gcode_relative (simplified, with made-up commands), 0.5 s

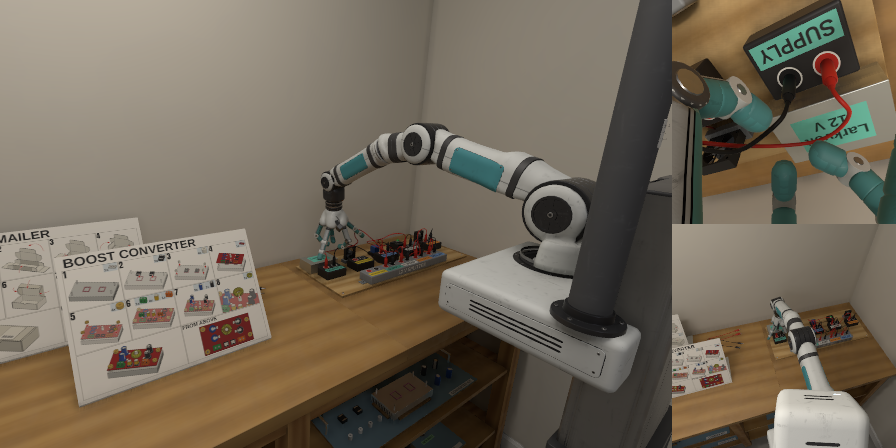R 801 -36 114, 8 -13 -99, 98 17 5, 35, tips 0 -26 132, 112 -37 130, 15 20 132, -15 20 132, -113 -37 129. Base. Camera -198 745 570, 76 -59 -28, -61 -79 4

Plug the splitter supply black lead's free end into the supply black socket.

G91 G1 X-0.5 Y0.7 Z14.8 A0.0 B0.0 C0.0 S49.6
M100 (thumb) 0.0 -2.2 1.8
M100 (middle) 1.9 1.7 1.7
M100 (ring) -1.9 1.5 1.9
